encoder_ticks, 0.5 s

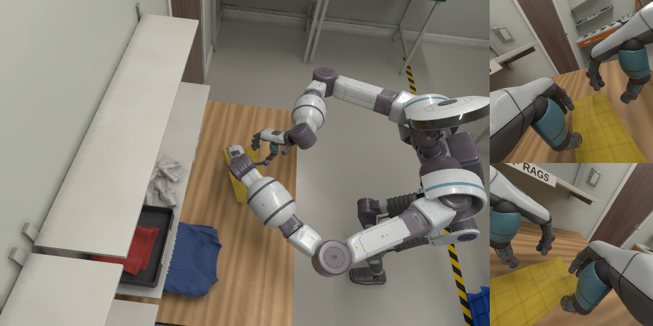R joints 113 35 -76 116 37 -111 108, 763 -85 893, 20 3 -98, 77 -63 14, 55, tips 21 20 153, 30 96 154, 5 96 155. L joints 114 32 -72 80 100 -60 -19, 862 0 894, -7 -18 -98, -45 88 -13, 56, tips 21 -20 153, 30 -96 155, 6 -96 155. Torso joints 294. Base. Camera 839 926 2194, 0 -59 -81, -99 -9 7
3329,2445,1181,3369,2466,790,3278,55,21,20,153,30,96,154,5,96,155,3344,2415,1230,2961,3186,1368,1827,56,21,-20,153,30,-96,155,6,-96,155,294,0,0,2048

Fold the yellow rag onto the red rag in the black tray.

3382,2397,1091,3303,2540,770,3450,56,21,20,153,30,95,154,5,96,155,3337,2336,1239,2821,3260,1266,1635,56,21,-20,153,30,-96,155,6,-96,155,293,0,0,2048
